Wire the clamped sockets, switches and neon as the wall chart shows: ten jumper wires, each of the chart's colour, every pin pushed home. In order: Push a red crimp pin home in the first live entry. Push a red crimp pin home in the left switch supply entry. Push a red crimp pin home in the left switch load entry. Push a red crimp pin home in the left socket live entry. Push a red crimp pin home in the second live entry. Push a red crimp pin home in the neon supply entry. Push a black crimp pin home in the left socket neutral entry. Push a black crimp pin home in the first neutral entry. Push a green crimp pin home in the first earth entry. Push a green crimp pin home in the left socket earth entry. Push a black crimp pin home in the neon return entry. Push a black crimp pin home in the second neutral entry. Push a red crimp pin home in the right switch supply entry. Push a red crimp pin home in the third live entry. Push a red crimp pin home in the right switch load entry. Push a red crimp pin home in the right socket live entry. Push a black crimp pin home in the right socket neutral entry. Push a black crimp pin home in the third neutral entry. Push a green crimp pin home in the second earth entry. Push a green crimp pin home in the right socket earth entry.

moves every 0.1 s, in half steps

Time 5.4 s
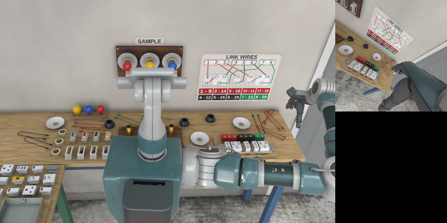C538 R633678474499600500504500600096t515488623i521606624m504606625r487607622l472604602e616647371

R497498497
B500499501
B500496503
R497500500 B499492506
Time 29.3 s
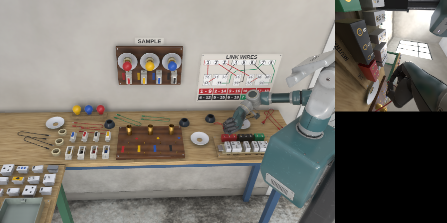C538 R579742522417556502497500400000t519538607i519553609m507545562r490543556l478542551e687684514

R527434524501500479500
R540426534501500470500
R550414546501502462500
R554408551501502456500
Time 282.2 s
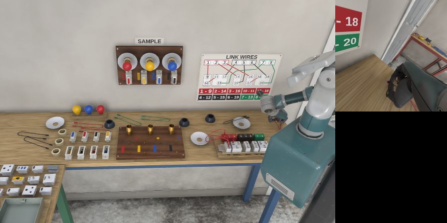C538 R660758558505598519596490528000t518537606i519552608m506545563r490542556l478542551e696669511

hold
hold
R497476497499512501500
R494450497497526500500
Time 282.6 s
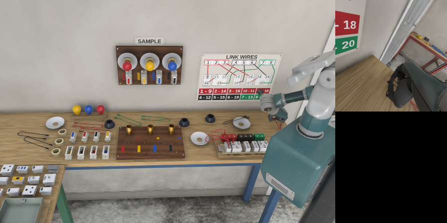C538 R660755558506598518597490522000t518537606i519552608m506545563r490542556l478542551e696669511

R490426496496540501500t502515491i503486490r500501499
R486412494493550504500
R482398493492558506500t502518489i504483488
R477392492493560507500t503520487i504481486
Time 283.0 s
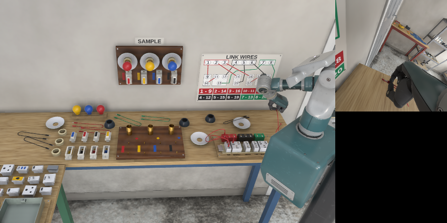C538 R657735557508599511599493486000t517538606i519552608m506545563r490543556l478542551e694666513

R476406490494554506500t504523484i505479483
R477426492494544506500t505525482i506477480
R480436492496538504500t505527479i506475477e468424516
R476428490496542504500e466412512
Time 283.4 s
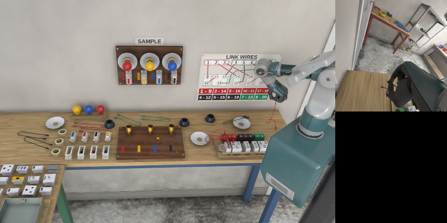C538 R652720556507600505589496455000t518538606i519552608m506545563r490543556l478542551e689656516

R466408489496554507500t504525482i506477481l500500499e458406509
R455396486494562509500t503523483i505479482e455408503
R446392483496566510500t504525481i506477479e453412499
R439396482496566510500t505528478i507475476e458426495
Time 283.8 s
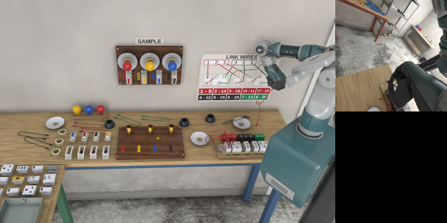C538 R642698553503600501561499420000t517538607i519552608m506545563r490543555l478542550e681637516

R433402479496566510500e465444493
R429412478497566509500e477470497
R423424478499566510500e492496503
R416440477500566511500e501516507
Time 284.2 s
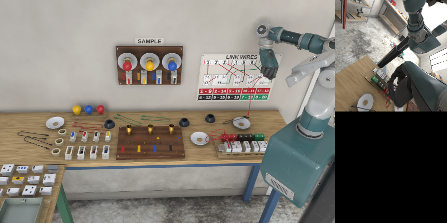C538 R626681549496600500517501401000t517538607i519552609m506545563r490543555l478542550e676629515

R408462477501566510500e503528511
R404494472502560513500e509534511
R404534470503550520500e520542508
R419570468506532528500e533554504
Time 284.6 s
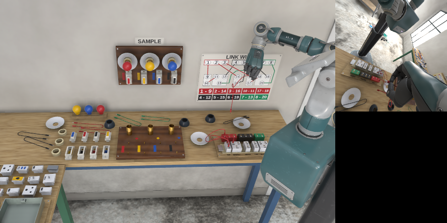C538 R608680545489599504480502402000t517538607i519552609m506545563r490543555l478542550e678635517

R445596471509512537500
R467612471510494544500
R477620469510484547500
R479620465509480545500
